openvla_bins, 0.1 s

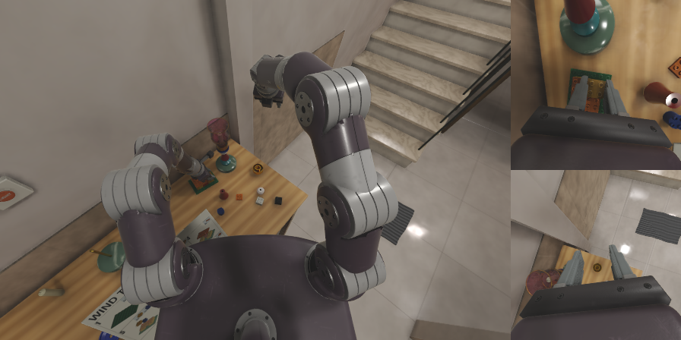R 60 -252 737, 15 0 99, 97 21 -15, 48. L -227 23 990, 21 21 96, 57 77 -29, 30. Base. Camera 911, 0 -53 -85

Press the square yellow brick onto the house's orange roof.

128 128 128 128 128 128 131 127 128 129 126 137 122 49 128 128 128
